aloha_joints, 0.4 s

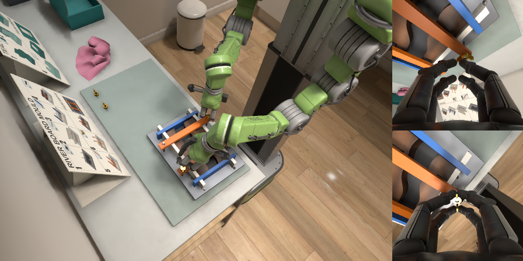R joints -32 -48 82 77 122 146 -63, 334 -42 925, 0 0 -100, -81 -59 0, 0, tips 19 -8 146, 18 6 146, -18 6 146, -18 -8 146. L joints -7 -8 46 85 151 130 6, 529 64 959, 27 -34 -90, 78 62 0, 3, tips 19 10 147, 18 -9 147, -18 -9 146, -18 10 147. Torso joints 742. Base. Camera 794 357 1789, -37 -37 -85, -78 62 7
[-0.128, -0.142, 0.797, 1.491, 2.637, 2.263, 0.110, 0.02, 0.019, 0.010, 0.147, 0.018, -0.009, 0.147, -0.018, -0.009, 0.146, -0.018, 0.010, 0.147, -0.550, -0.837, 1.439, 1.347, 2.123, 2.547, -1.095, 0.00, 0.019, -0.008, 0.146, 0.018, 0.006, 0.146, -0.018, 0.006, 0.146, -0.018, -0.008, 0.146, 0.742, 0.000, 0.000, 0.000]

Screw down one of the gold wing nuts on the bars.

[-0.128, -0.142, 0.797, 1.491, 2.638, 2.263, 0.110, 0.02, 0.019, 0.009, 0.147, 0.018, -0.009, 0.147, -0.018, -0.009, 0.146, -0.018, 0.010, 0.146, -0.552, -0.832, 1.426, 1.352, 2.131, 2.540, -1.084, 0.00, 0.019, 0.003, 0.140, 0.018, -0.009, 0.138, -0.018, -0.011, 0.137, -0.018, 0.009, 0.138, 0.742, 0.000, 0.000, 0.000]
